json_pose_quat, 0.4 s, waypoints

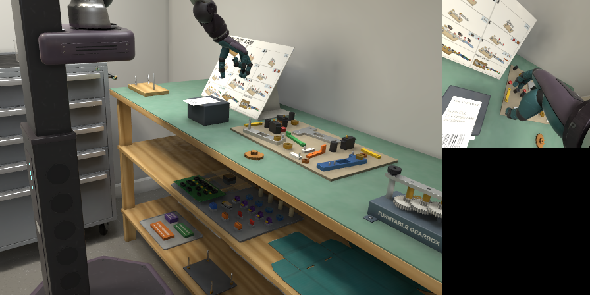R 508 -55 1034, -1 0 -100, 97 -23 -1, 56, tips 15 11 124, 24 80 125, 6 84 125, -10 40 66, -21 39 59. Base. Camera -315 -1199 1301, 53 77 -36, 83 -55 4
{"arm": {"position": [0.508, -0.055, 1.034], "rotation": [0.003, -0.784, -0.620, 0.002], "gripper": 0.056, "thumb": [0.015, 0.011, 0.124], "index": [0.024, 0.080, 0.125], "middle": [0.006, 0.084, 0.125], "ring": [-0.010, 0.040, 0.066], "little": [-0.021, 0.039, 0.059]}, "base": [0.000, 0.000, 0.000]}

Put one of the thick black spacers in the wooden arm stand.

{"arm": {"position": [0.556, -0.109, 1.034], "rotation": [-0.002, -0.879, -0.476, 0.001], "gripper": 0.030, "thumb": [0.015, 0.026, 0.124], "index": [0.024, 0.068, 0.125], "middle": [0.007, 0.071, 0.125], "ring": [-0.010, 0.041, 0.066]}}
